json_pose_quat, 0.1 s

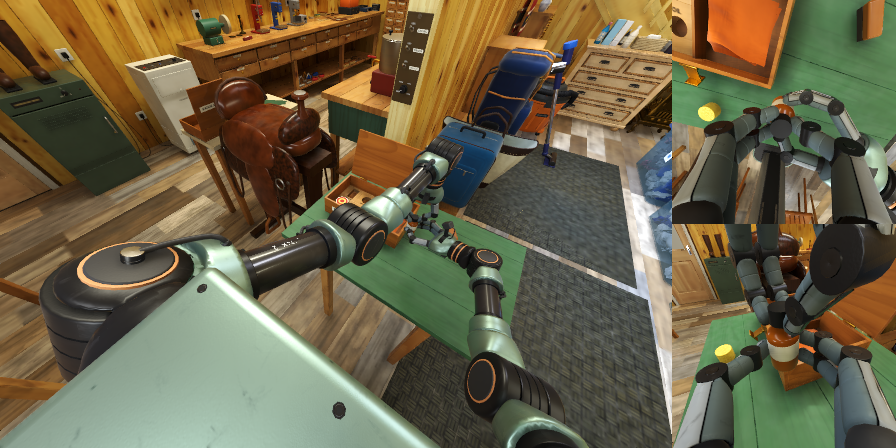R 654 108 171, 33 91 -26, 94 -34 0, 25, tips 0 -22 145, 12 21 145, -12 21 145. L 658 111 212, 0 0 -100, 21 -98 0, 11, tips 0 14 144, 12 -13 145, -12 -16 146. Base. Camera 107 55 758, 53 36 -77, 57 -82 1
{"right": {"position": [0.654, 0.108, 0.171], "rotation": [0.349, -0.651, -0.456, -0.496], "gripper": 0.025, "thumb": [0.000, -0.022, 0.145], "index": [0.012, 0.021, 0.145], "middle": [-0.012, 0.021, 0.145]}, "left": {"position": [0.658, 0.111, 0.212], "rotation": [0.001, -0.994, -0.107, -0.001], "gripper": 0.011, "thumb": [0.000, 0.014, 0.144], "index": [0.012, -0.013, 0.145], "middle": [-0.012, -0.016, 0.146]}, "base": [0.000, 0.000, 0.000]}

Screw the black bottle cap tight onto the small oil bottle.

{"right": {"position": [0.654, 0.108, 0.170], "gripper": 0.011, "thumb": [0.000, 0.010, 0.129], "index": [0.012, -0.006, 0.134], "middle": [-0.012, -0.005, 0.134]}, "left": {"position": [0.657, 0.112, 0.213], "rotation": [-0.001, -0.993, 0.116, 0.001], "gripper": 0.000, "thumb": [0.000, -0.007, 0.134], "index": [0.012, 0.001, 0.139], "middle": [-0.012, 0.002, 0.139]}}
